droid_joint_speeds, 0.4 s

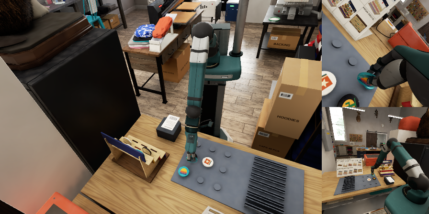R joints 5 46 104 -10 0, 667 -36 987, 6 -1 -100, 99 -8 6, 2, tips 15 38 125, 25 54 126, 6 56 125. Torso joints 782. Base. Camera 1194 41 1845, -69 -26 -68, -23 96 -13

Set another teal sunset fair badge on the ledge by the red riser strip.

[0.36, -0.25, 0.32, -0.24, -0.08, 1.00, -0.001, -0.003, 0.001, 0.002, 0.002, 0.002, 0.000, 0.000, 0.000, 0.000, 0.000, 0.000, 0.000]
